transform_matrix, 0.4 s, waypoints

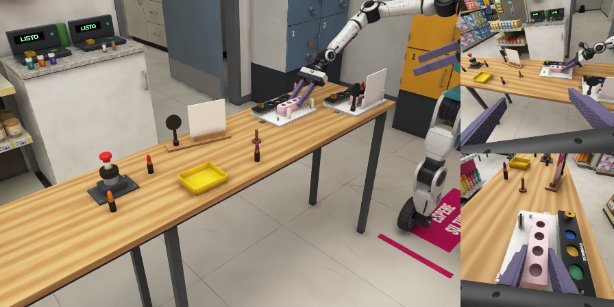R 573 -570 846, 78 1 -63, 1 -100 0, 40. L 573 -56 1130, 32 -80 -50, -93 -37 0, 128. Base. Camera 1783 491 1531, -53 -68 -51, -77 63 -4
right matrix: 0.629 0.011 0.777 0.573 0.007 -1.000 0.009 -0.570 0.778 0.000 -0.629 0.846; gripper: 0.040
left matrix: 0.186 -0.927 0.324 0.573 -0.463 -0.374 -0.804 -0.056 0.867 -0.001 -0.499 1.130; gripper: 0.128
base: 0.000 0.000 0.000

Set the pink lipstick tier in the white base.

right matrix: 0.631 0.012 0.776 0.572 0.007 -1.000 0.010 -0.570 0.776 0.000 -0.631 0.844; gripper: 0.056
left matrix: 0.184 -0.928 0.325 0.574 -0.467 -0.373 -0.802 -0.057 0.865 -0.004 -0.502 1.130
